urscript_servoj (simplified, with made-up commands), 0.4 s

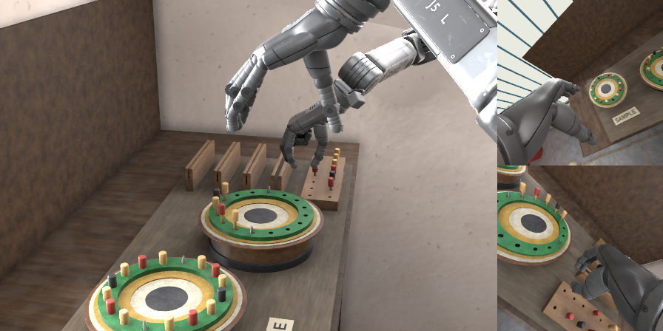R joints 50 59 -71 124 30 -67 63, 426 -207 127, 4 0 -100, 99 13 4, 28, tips 15 25 124, 24 68 125, 6 68 125, -10 40 66, -21 39 60. L joints 71 70 -38 121 75 -95 40, 414 318 395, 0 0 -100, -100 5 0, 96, tips 15 12 123, 21 -106 124, 4 -106 125, -13 -107 122, -28 -104 102. Torso joints 334. Base. Camera 347 998 620, 15 -91 -39, -99 -16 0
right: servoj([0.8812, 1.0297, -1.2381, 2.1659, 0.5271, -1.1675, 1.0959])
right: rq_move(181)
right: set_thumb([0.015, 0.025, 0.124])
right: set_index([0.024, 0.068, 0.125])
right: set_middle([0.006, 0.068, 0.125])
right: set_ring([-0.010, 0.040, 0.066])
right: set_little([-0.021, 0.039, 0.060])
left: servoj([1.2348, 1.2195, -0.6563, 2.1164, 1.3168, -1.6552, 0.6995])
left: rq_move(0)
left: set_thumb([0.015, 0.012, 0.123])
left: set_index([0.021, -0.106, 0.124])
left: set_middle([0.004, -0.106, 0.125])
left: set_ring([-0.013, -0.107, 0.122])
left: set_little([-0.028, -0.104, 0.102])
set_torso([0.334])
set_base([0.000, 0.000, 0.0000])

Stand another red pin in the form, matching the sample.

right: servoj([0.7168, 1.2503, -1.2572, 2.2626, 0.4022, -0.9882, 1.1642])
right: set_ring([-0.010, 0.040, 0.065])
left: servoj([1.2349, 1.2189, -0.6569, 2.1164, 1.3154, -1.6559, 0.6994])
set_base([0.000, 0.000, 0.0001])
